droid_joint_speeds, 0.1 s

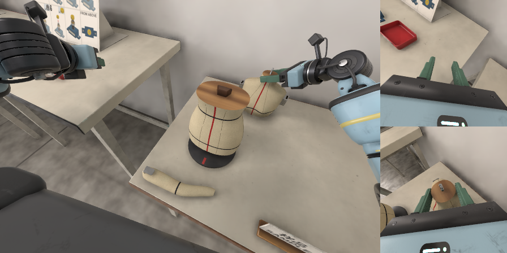R joints 97 18 -36 61 -107 60 -35, 772 -112 160, 51 67 -54, 79 -61 0, 56. L joints 142 79 -101 131 -138 80 79, 547 416 245, 76 33 -56, 39 -92 -1, 42. Torso joints 285. Base. Head 17 51. Camera 224 22 479, 60 18 -78, 29 -96 0

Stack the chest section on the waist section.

[0.02, 0.14, -0.02, 0.40, -0.05, 0.14, 0.35, 0.58, 0.00, -0.01, 0.00, -0.01, 0.00, 0.00, 0.00, 0.62, 0.000, 0.000, 0.000, 0.00, 0.00, 0.00]
